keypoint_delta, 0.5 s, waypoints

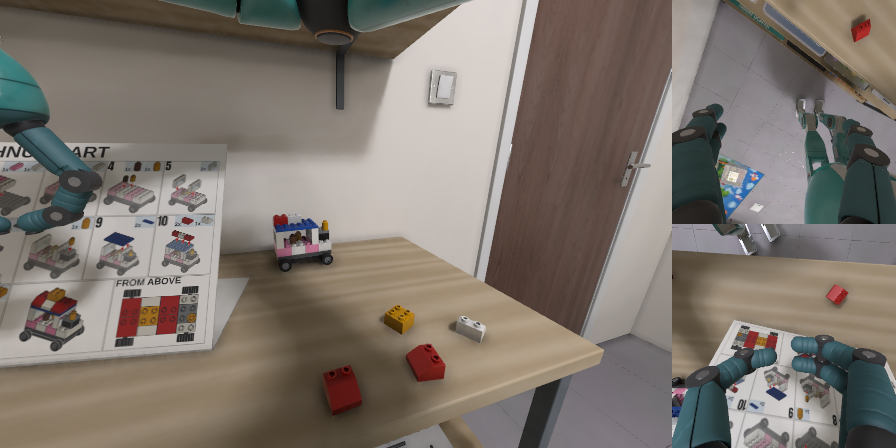R -276 61 185, 1 100 0, -92 1 -38, 14, tips 0 -16 130, 12 15 131, -12 15 131. L -390 16 -122, 0 100 0, 69 0 72, 126, tips 0 75 145, 12 -74 147, -12 -74 147. Base. Head -46 15. Camera 238, 0 27 96, 100 0 0

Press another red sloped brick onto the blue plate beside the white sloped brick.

R412556430505499484491499516t500499500i500500500m500500500 L501500500498501500498499500 B500500500 E500500
